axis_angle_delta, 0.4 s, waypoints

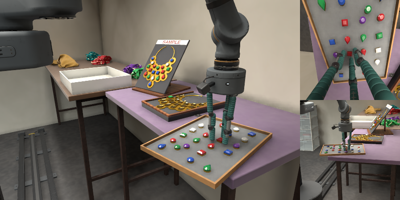R 559 -233 24, -1 0 -100, -76 65 1, 31. Camera 98 -652 325, 46 84 -30, 87 -49 -3

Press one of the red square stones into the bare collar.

position: 0.0 -0.1 0.0; gripper: 1.5
